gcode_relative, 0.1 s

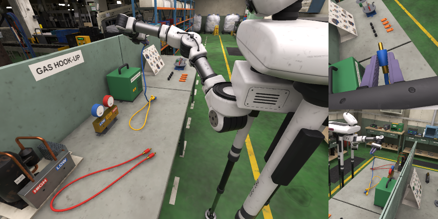R 718 -491 469, -19 -82 -53, -97 22 0, 18. Base. Camera 346 481 637, 21 -81 -55, -97 -25 -2

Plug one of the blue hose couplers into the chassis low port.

G91 G1 X0.3 Y14.0 Z-0.9 A0.5 B0.0 C2.5 S0.0
